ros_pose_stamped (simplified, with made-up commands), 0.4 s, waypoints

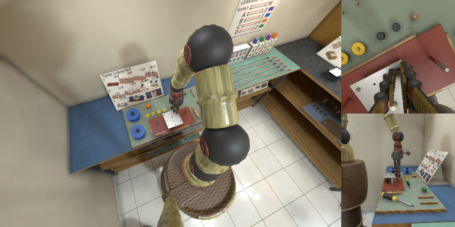R 448 -103 899, 0 0 -100, -53 -85 0, 8. Camera 34 160 1728, 43 -23 -87, -47 -88 0
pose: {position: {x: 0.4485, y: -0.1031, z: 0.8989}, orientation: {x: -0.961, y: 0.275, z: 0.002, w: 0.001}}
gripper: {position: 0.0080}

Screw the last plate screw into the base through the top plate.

pose: {position: {x: 0.4535, y: -0.1003, z: 0.8983}, orientation: {x: -0.739, y: 0.674, z: 0.002, w: 0.000}}
gripper: {position: 0.0057}
